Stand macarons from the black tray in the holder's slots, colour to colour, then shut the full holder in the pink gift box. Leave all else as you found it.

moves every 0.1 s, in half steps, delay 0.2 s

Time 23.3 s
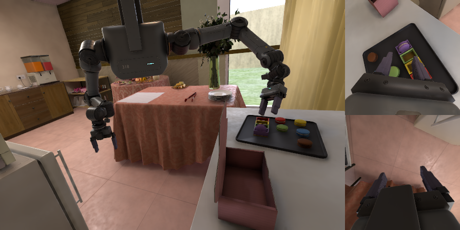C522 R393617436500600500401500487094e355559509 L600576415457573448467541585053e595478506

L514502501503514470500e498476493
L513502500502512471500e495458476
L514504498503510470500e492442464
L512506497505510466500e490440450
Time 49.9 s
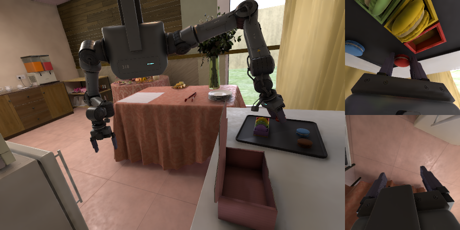C522 R393617436500600500401500487094e355559509 L621588427545589504485503599043e591467470

L490462500484486525500
L488466499482486527500
L488470499481486528500
L487476500481486528500
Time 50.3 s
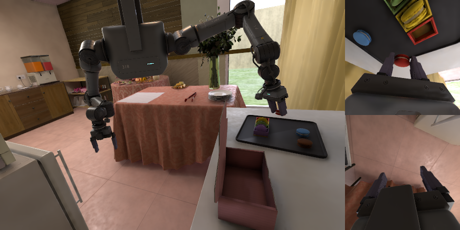C522 R393617436500600500401500487094e355559509 L620580427530595498475510596043e593465486

L486482502481486528500
L484490501482484527500
L483494500482484527500
L482496501481486528500
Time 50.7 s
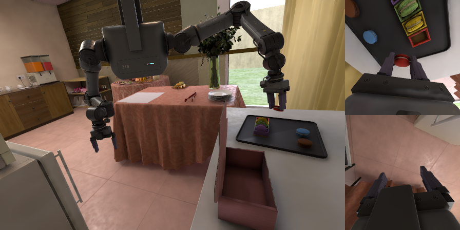C522 R394617436500600500401500487094e355559509 L616575427507599485460517590043e593462496

L482496504481486528500
L482498504481484528500
L483498502481484528500
L483498502481486528500
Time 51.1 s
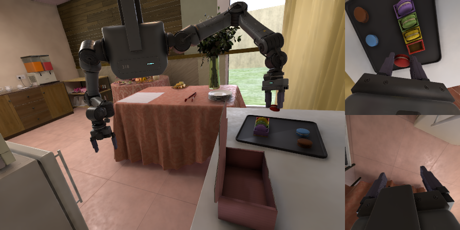C522 R393617436500600500401500487094e355559509 L612575428489595471446519582043e592462502

L482498501480486527500
L482498504481486526500
L482498504482486527500
L483498502481484528500
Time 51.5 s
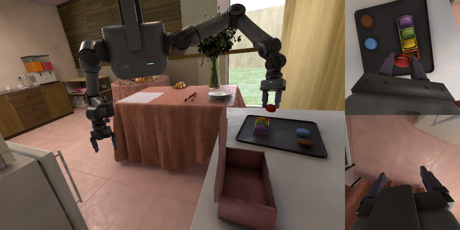C522 R393617436500600500401500487094e355559509 L609574428475587457435518574043e591463508

L483502502481484528500
L488506503481486528500
L490510503481486528500
L493514502482486527500
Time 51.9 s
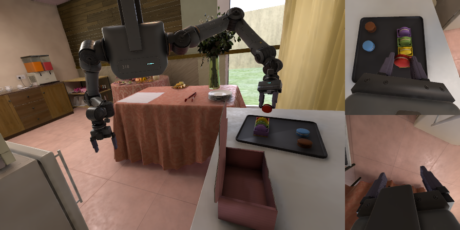C522 R393617436500600500401500487094e355559509 L605574429464573442423512563043e592468513

L494518501484486525500
L497518500483486522500
L497512500488490516500
L499506502493496510500
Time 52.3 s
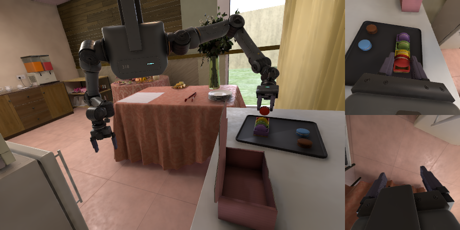C522 R393617436500600500401500487094e355559509 L604578429457557429416503554043e593478513

L500502500496498505500
hold
hold
L500506500
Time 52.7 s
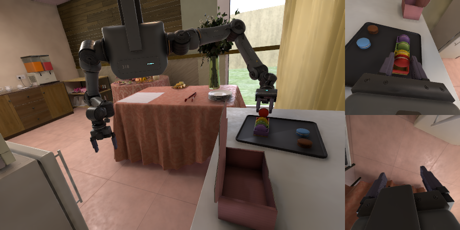C522 R393617436500600500401500487094e355559509 L603579430456550425414500550043e594481513

L502512501
L502516501
L502520501
L500522500
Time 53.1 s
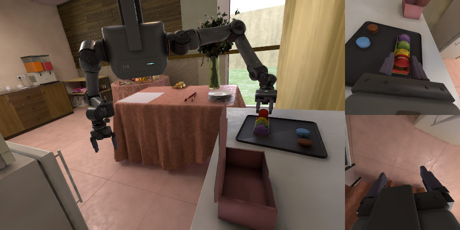C522 R393617436500600500401500487094e355559509 L603581430456550425414500550043e594482512

L500520500
L500516500
L500510500500500500510
hold
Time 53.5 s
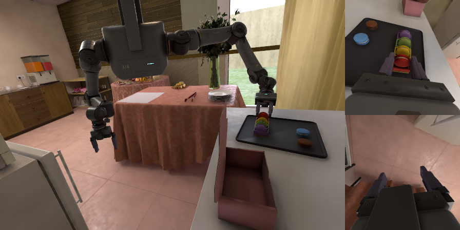C522 R393617436500600500401500487094e355559509 L603585430456550425414500551043e595485509

hold
hold
hold
hold
